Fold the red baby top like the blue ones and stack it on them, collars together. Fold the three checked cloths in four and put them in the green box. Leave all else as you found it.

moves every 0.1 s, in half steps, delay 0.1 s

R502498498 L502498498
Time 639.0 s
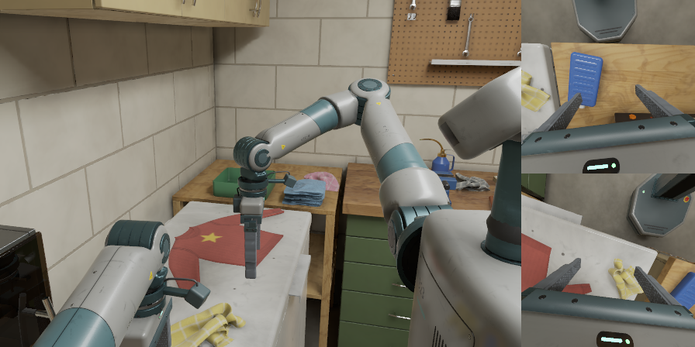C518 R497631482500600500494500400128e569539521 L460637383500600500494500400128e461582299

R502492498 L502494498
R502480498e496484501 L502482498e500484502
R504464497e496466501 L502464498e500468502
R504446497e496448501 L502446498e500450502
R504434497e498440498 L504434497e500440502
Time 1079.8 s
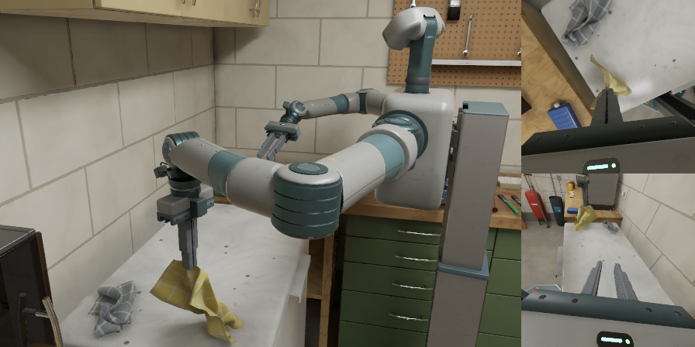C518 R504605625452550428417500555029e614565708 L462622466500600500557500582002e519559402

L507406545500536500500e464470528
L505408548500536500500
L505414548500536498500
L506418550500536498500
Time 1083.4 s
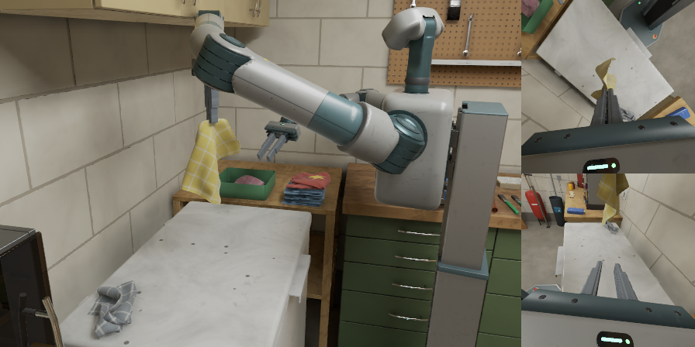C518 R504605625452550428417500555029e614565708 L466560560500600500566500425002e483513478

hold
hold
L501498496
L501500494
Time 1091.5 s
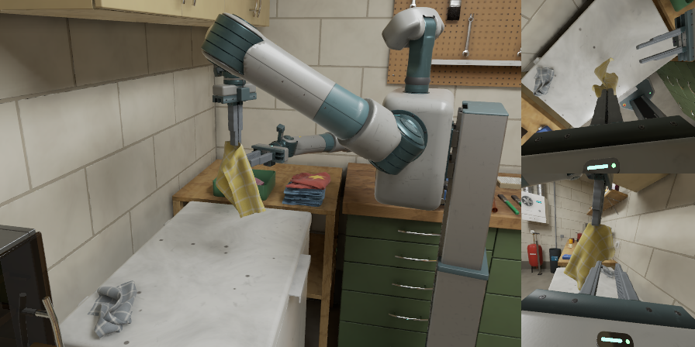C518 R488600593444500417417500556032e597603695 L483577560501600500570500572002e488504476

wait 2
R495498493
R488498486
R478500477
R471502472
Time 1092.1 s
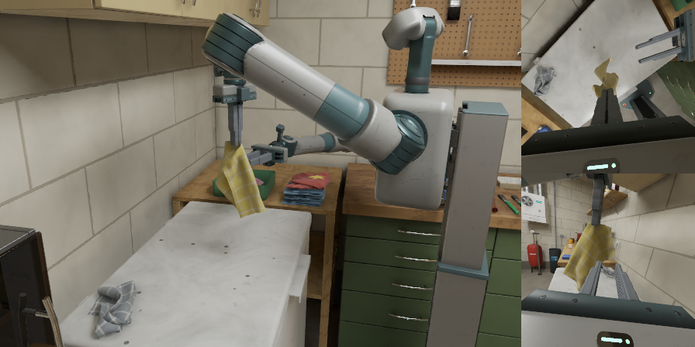C518 R487600592444500417417500556032e596603694 L483577560501600500570500572002e488504476

R466502467
R466500465
R468500465
R470500466
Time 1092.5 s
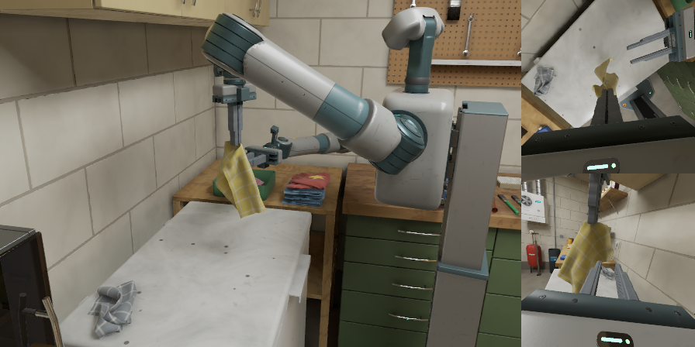C518 R482601587445500417417500555032e589604692 L483577560501600500570500572002e488504476

R473498468
R475498470
R479500469
R481498471
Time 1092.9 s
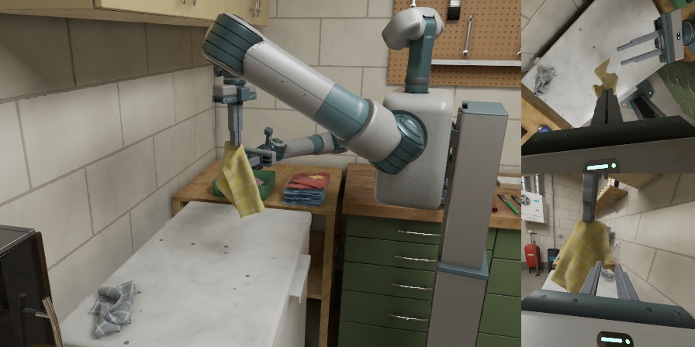C518 R476601582444500417417500556032e582604689 L483577560501600500570500572002e488504476

R483496470
R484498474
R488498476
R491498479
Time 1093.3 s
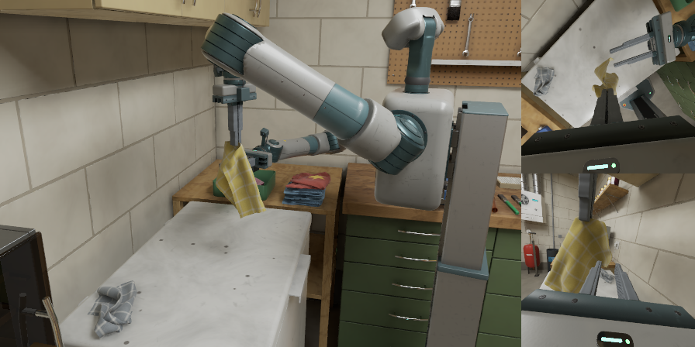C518 R473601577444500417417500556032e577603686 L483577560501600500570500572002e488504476

R495496483
R498498486
hold
hold
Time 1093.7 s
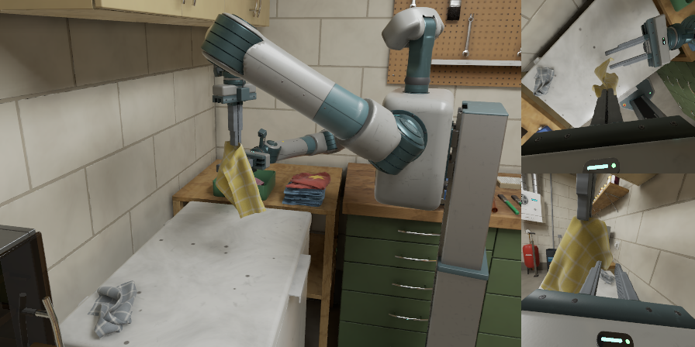C518 R471601574444500417417500556032e574602685 L483577560501600500570500572002e488504476

hold
R500498500500508500496
R500498500500518500493
R500498500500524502500
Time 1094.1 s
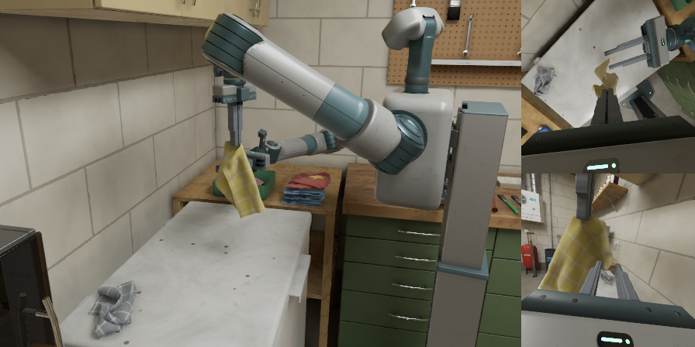C518 R471601574443500418418500557032e574602685 L483577560501600500570500572002e488504475

R500496500500526502483
R500498500500524500500
R498498500500520500493
R498500500500514500500e488480500
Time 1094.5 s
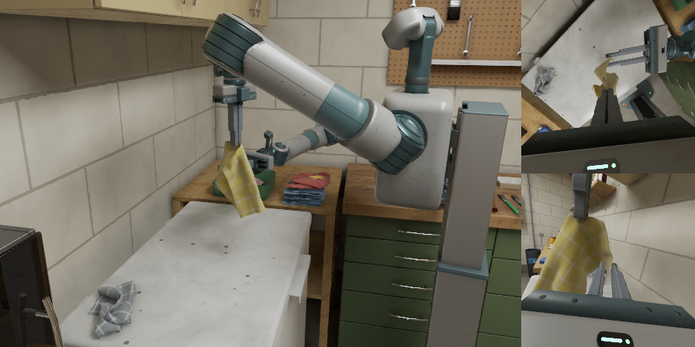C518 R471601574431500427427500569005e573594687 L483577560501600500570500572002e488504475

R500498500500512500495
hold
R502498500502506500500
hold
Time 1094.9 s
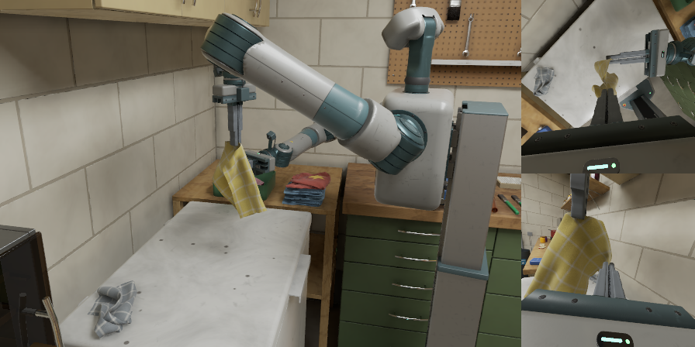C518 R470601574427499432432500573002e571590687 L483577560501600500570500572002e488504476

R502498500500502500500
hold
R502498500
hold
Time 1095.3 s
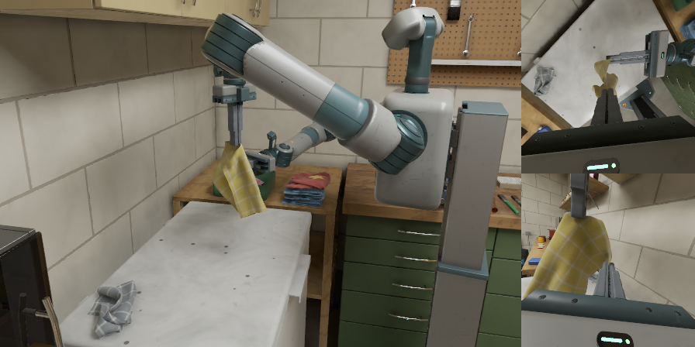C518 R470601574426500433433500574002e570590687 L483577560501600500570500572002e488504476

hold
hold
R502496502504496497500 L502498498504502501500
R505494503505492495500 L499500496506506501500
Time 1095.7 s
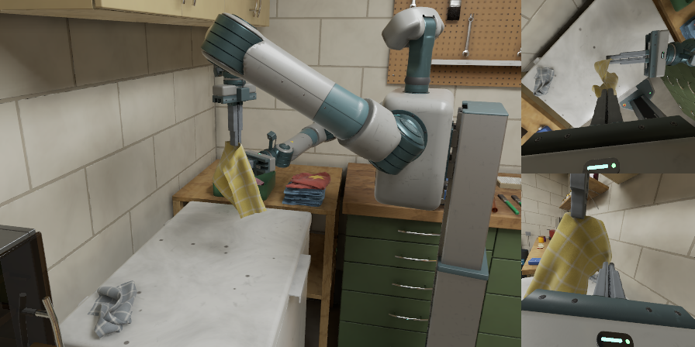C518 R470601574426500433433500574002e570590687 L483577560501600500570500572002e488504476

R505490507509488493500 L497502494511510502500
R507488509513484490500 L494506491512514502500
R508484511515478490500 L492508489517518503500
R508482515518474487500 L490508489519520503500
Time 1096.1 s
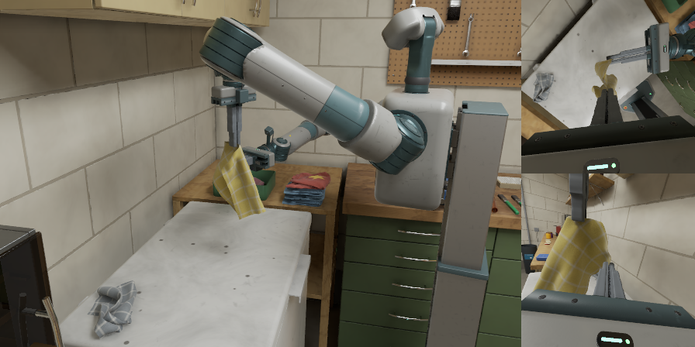C518 R471600576431506428428499569002e570583689 L482578560500600506574496567002e488506471

R510482515518474485500 L491510491521520503500
R510478515518474485500 L491510493521520503500
R510476515520474485500 L493512495521522505500
R508476515522476484500 L491512495523522504500
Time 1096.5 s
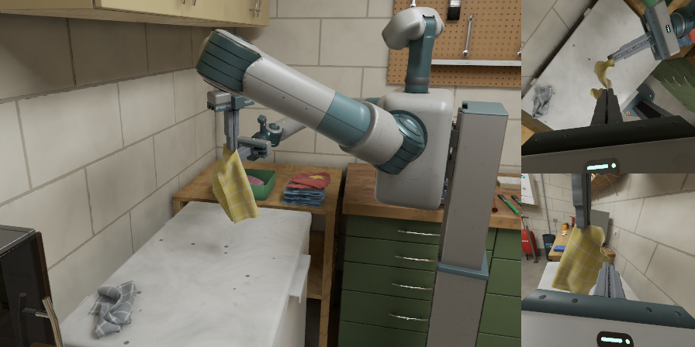C518 R472597578444519419418499557002e570570692 L480580558499598518582490557002e487512463

R510474515526482484500 L491512497523524506500
R510474513528488483500 L491512497523524506500
R510470513532490485500e482360473 L494516499523524506500
R510470515532492485500 L494516501526524508500
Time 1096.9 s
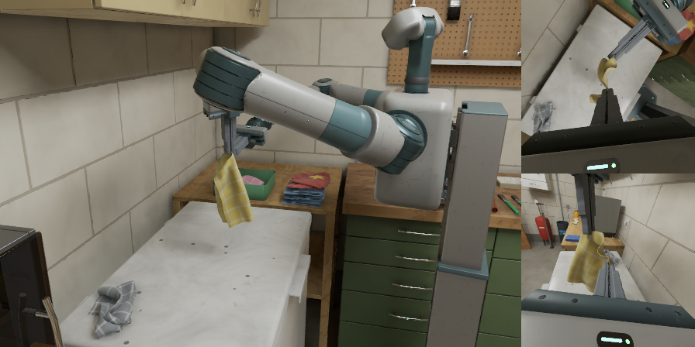C518 R473593581455535418412500548002e568554691 L478582558499595531589487544002e487519454

R508468515534492485500 L492518501526524508500
R509468517534492483500 L492516499526526508500
R508466515534492485500 L494516499523526506500e506546459
R509466517534492485500 L494512499523524506506
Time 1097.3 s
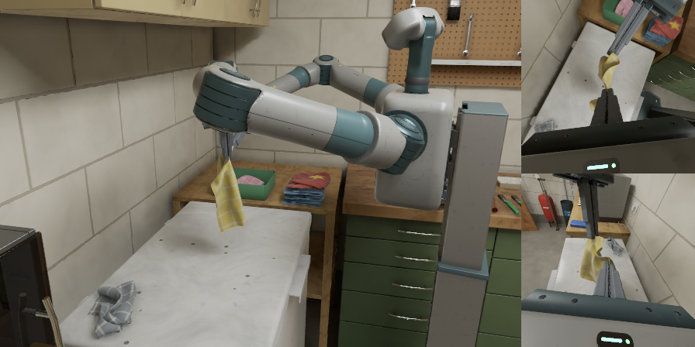C518 R475588583463554424410500544002e566531685 L477585558501590544595486528002e487528445

R508464515534494485500 L496510501521522507500
R508462515534496483500 L498506500521518507508
R508460515536500482500 L500504498521516507500
R508458515538500484500e490404421 L500504498521512505508
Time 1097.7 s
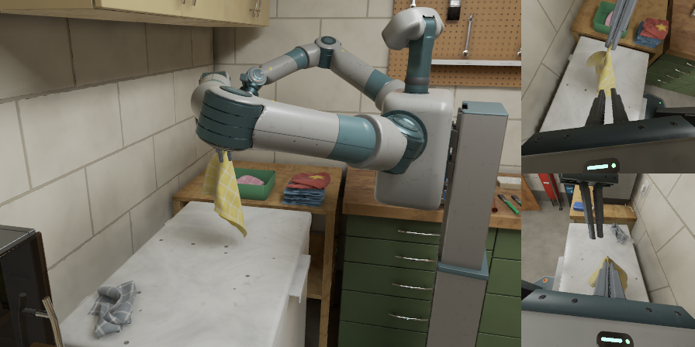C518 R475582586472571435409500540002e564514676 L475587558504584555598487514014e489535438

R506456515538500484500e489410415 L499502496521512505500
R506456515538500486500 L499504496521512505503
R506460513537498488500 L497504492523512504500
R506464515536498494500 L494506491527514504500
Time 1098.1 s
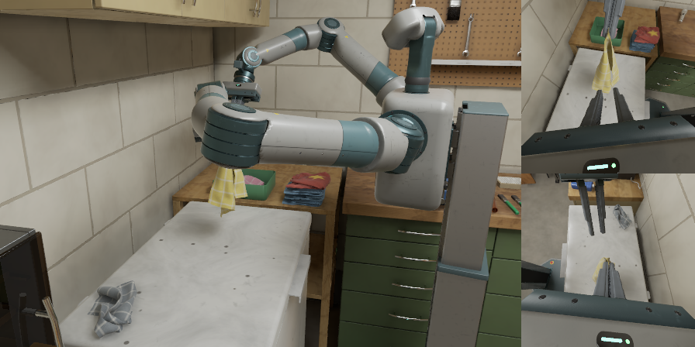C518 R476575588479585452409500541002e563498662 L475588557506576564599488505025e491541432

R506466515534496499500 L491508483531516503500
R506468515535496503500 L488510478531516505503
R506468515535494503500 L483512470533516505500
R506470513535494503500 L480514465531516505500
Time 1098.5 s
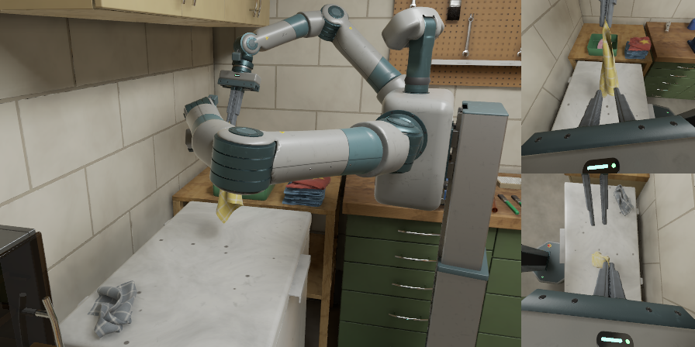C518 R477570591481593470408493538002e564488651 L473590554510565576599491494028e495550425

R504470515533494503500 L478518463533516505500
R504474514533494505500 L478518463533516505503
R504474514533494505500 L481520467533516505500
R506476511535494503500 L483520470531516505500
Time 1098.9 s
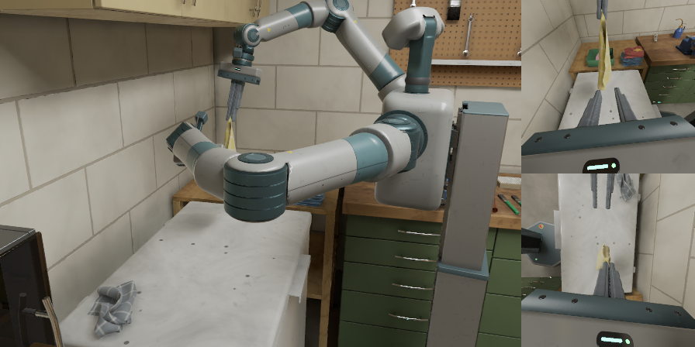C518 R477565593479597488407484532002e565481641 L469593548517549585599495483031e500559418

R506478509532492499500e488488447 L486520478531512503500
R504478510532490495500e478498453 L489520483528510500500
R502480510529488491500e473506456 L490522487528508496500
R501482508528486487500e472506448 L493524491525506494500
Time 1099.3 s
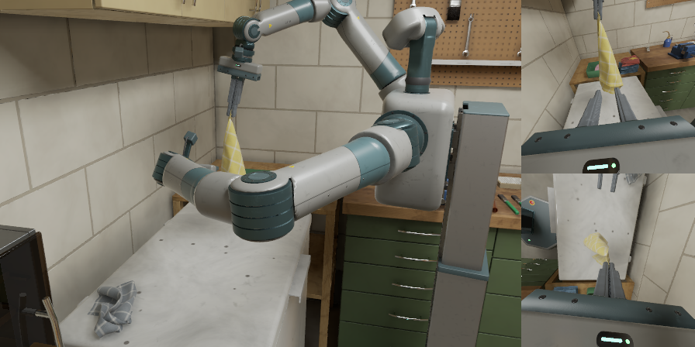C518 R477561594481598506405480524002e565477631 L466597543523534591597500476031e503566415

R503482508526486488500 L494528491525506494500
R503484504526486488500 L497528492523506494500
R503484504526486488500 L497528494523506494500
R501488506524486488500 L498524498519506495500
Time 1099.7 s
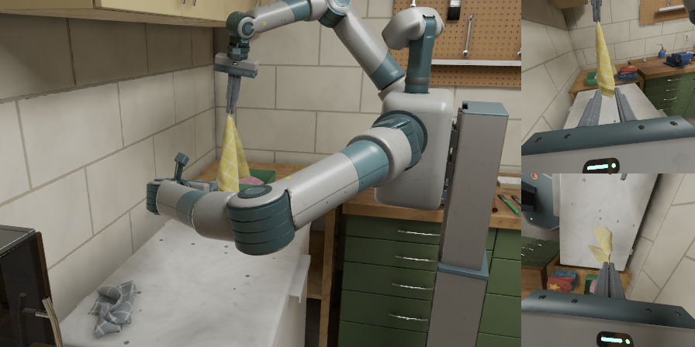C518 R477559595487597520402484513002e561478623 L464602542527519594596500472031e503573416

R501490506519490491500 L500520498517504495500
R503494504515492494500 L502514500512502496500
R505494503 L502510502508500499500
L504502501
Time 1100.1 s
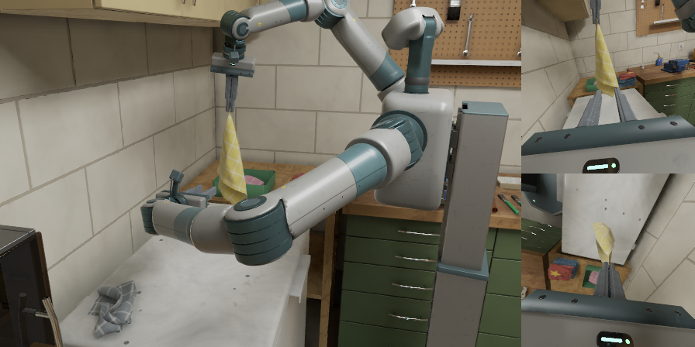C518 R476558595491595530401488506002e558479616 L464606541530509595595500470031e502578418

R504496501
hold
hold
hold
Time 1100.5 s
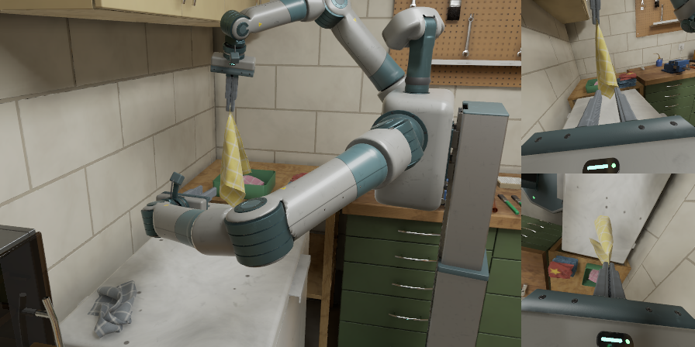C518 R477557595491595531401488505002e558479615 L464606541530508595595501470031e502579419

hold
R505498503 L502498502
L503498504
hold
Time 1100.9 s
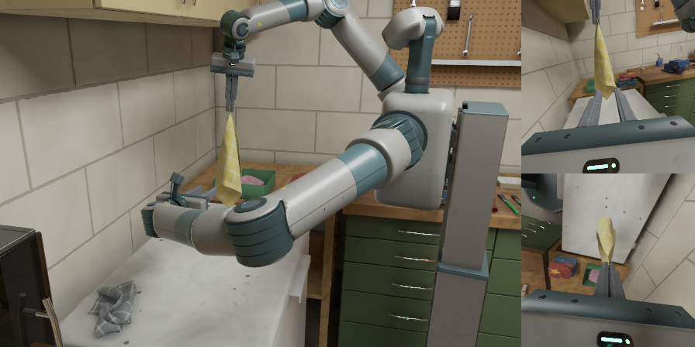C518 R477557595491595531401488505002e558479615 L464606541530509595595501470031e502579419

hold
hold
L504496501
hold
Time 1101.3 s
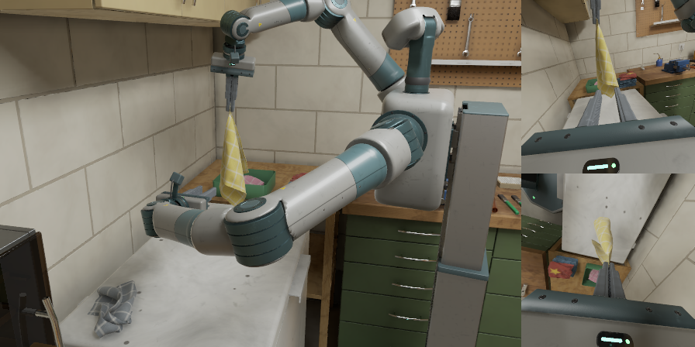C518 R477557596491595531401488505002e558479615 L464606542530509595595501470031e502579419

hold
hold
hold
hold
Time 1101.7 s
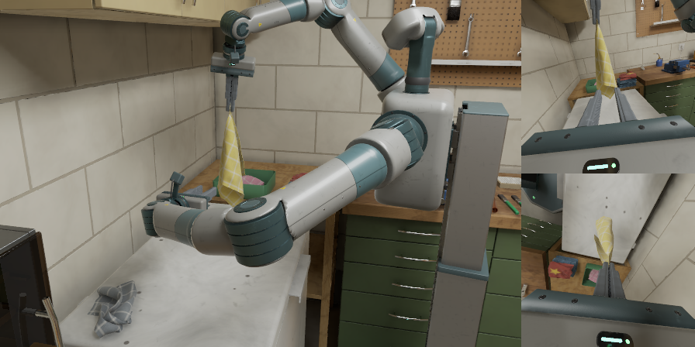C518 R477557596491595531401488505002e558479615 L464606542530509595595501470031e502579419

hold
hold
hold
hold
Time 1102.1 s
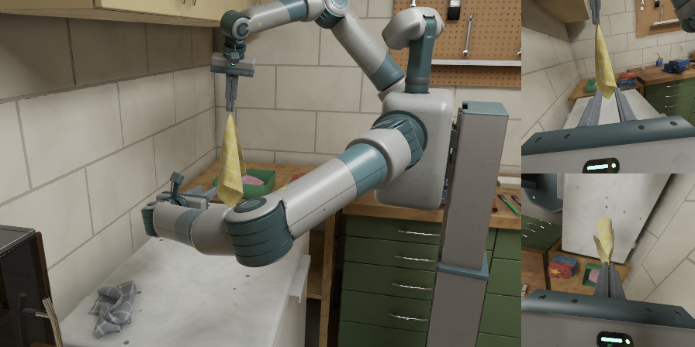C518 R477557596491595531401488505002e558479615 L464606542530509595595501470031e502579419

hold
hold
hold
hold
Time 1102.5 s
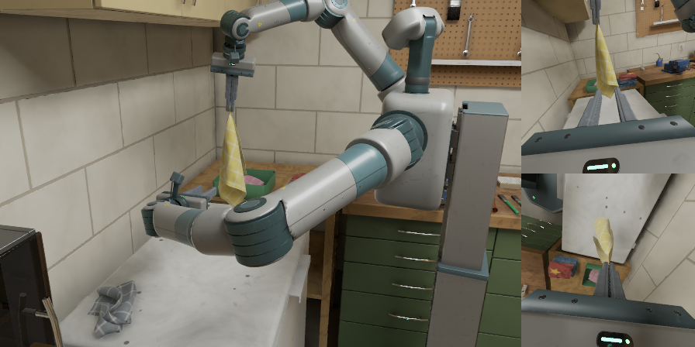C518 R477557596491595531401488505002e558479615 L464606542530509595595501470031e502579419

hold
hold
hold
hold
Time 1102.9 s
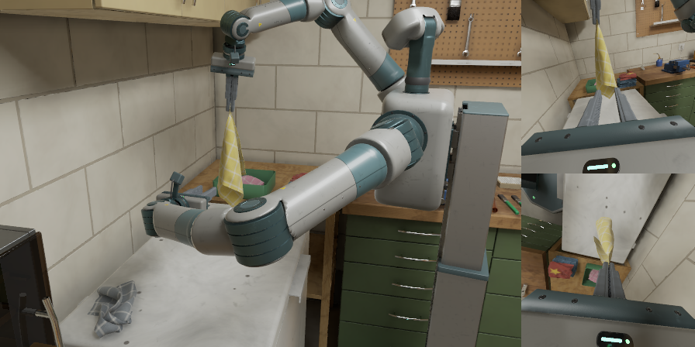C518 R477557596491595531401488505002e558479615 L464606542530509595595501470031e502579419

hold
hold
hold
hold
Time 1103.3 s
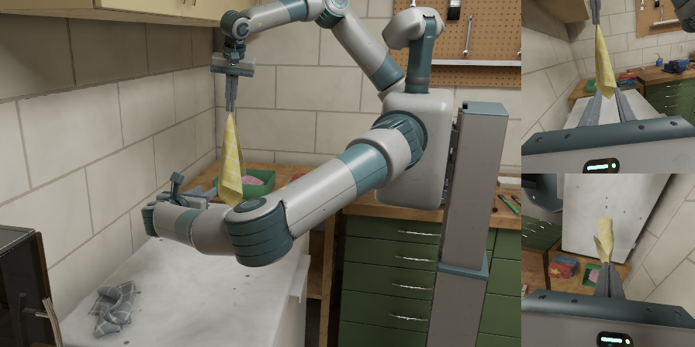C518 R477557596491595531401488505002e558479615 L464606542530509595595501470031e502579419

hold
hold
hold
hold
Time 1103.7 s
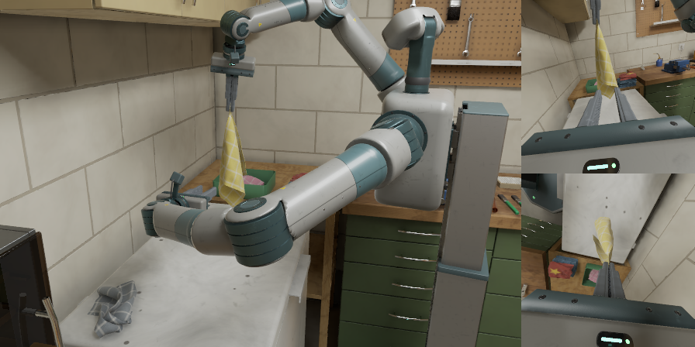C518 R477557596491595531401488505002e558479615 L464606542530509595595501470031e502579419

hold
hold
hold
hold
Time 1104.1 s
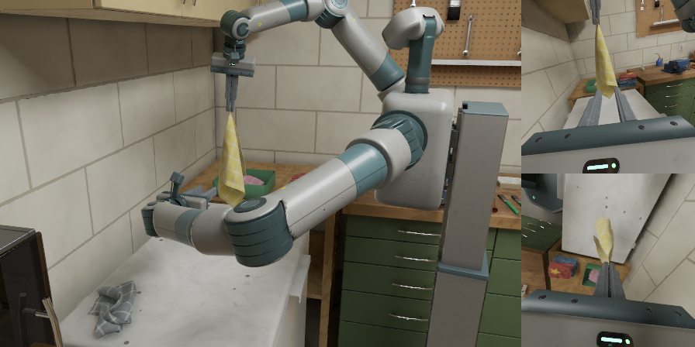C518 R477557596491595531401488505002e558479615 L464606542530509595595501470031e502579419

hold
hold
hold
hold
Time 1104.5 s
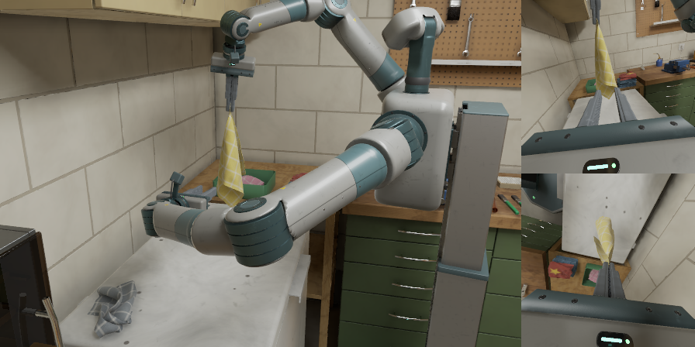C518 R477557596491595531401488505002e558479615 L464606542530509595595501470031e502579419

hold
hold
hold
hold
hold
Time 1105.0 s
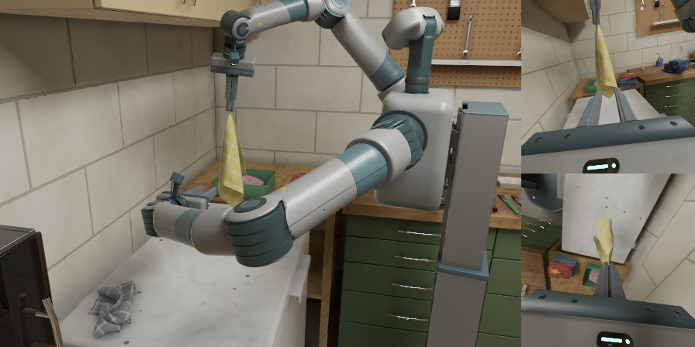C518 R477557596491595531401488505002e558479615 L464606542530509595595501470031e502579419

hold
hold
R504498501500504500500 L505498505
R502498502500512500500e483516497 L506500509500502500500
R502498502500520500500e475522498 L508500515e490500512
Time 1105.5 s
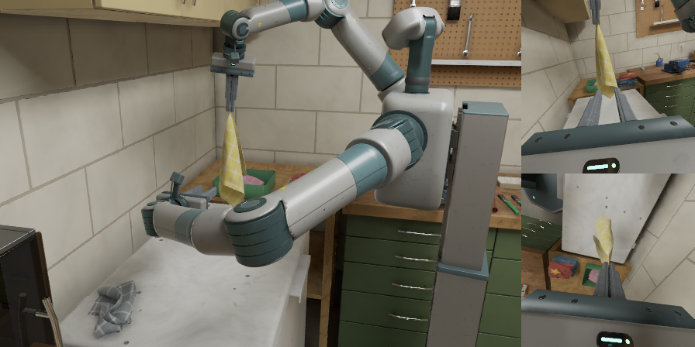C518 R477557596491595531401488506002e558479615 L464606542530509595595501470031e502579419

R502498500500528500500 L511500519502502498500e490502512
R502498500500534500500e468528493 L512500524
R502498500500538500500e465532493 L516502526
R502498500500540500500 L517502528502500500500
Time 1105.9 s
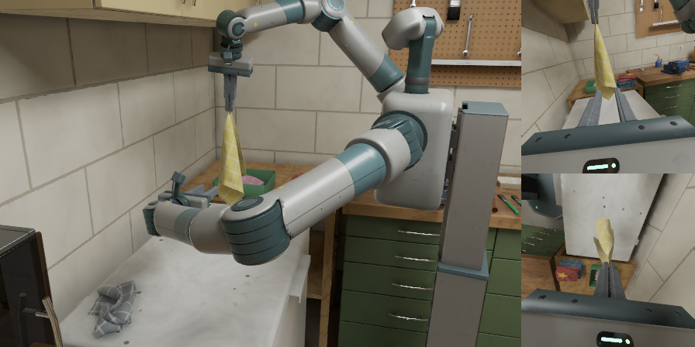C518 R476557596495595532403489520002e555481615 L465606544531508595595500469031e501579420

R502498500500540500500 L517502528504500499500
R502498500500540500500 L515502528
R502496500502540500500 L515502528
R502496500500540500500e471528482 L515500528502502500500
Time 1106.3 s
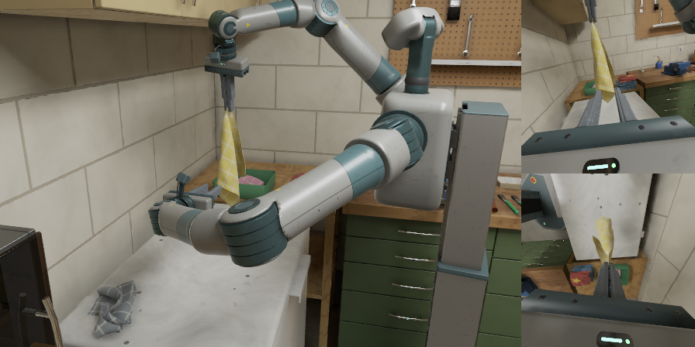C518 R476557595503595532410489542002e550485613 L467607549531506595595500469031e500581422

R502498500500540500500e466534491 L515502530502502500500
R500498502500542500500 L515502530
R500498500500542500500 L515502530502500500500
R502498500502542500500 L517500528504500499500
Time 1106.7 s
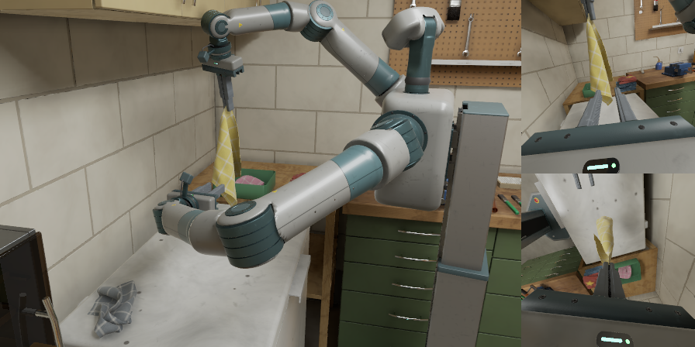C518 R476557595511595530422489562002e546489611 L469608554532505595595500468031e498583424

R502498500500500500500 L499498496500500500500
L494498489
L494496485
hold
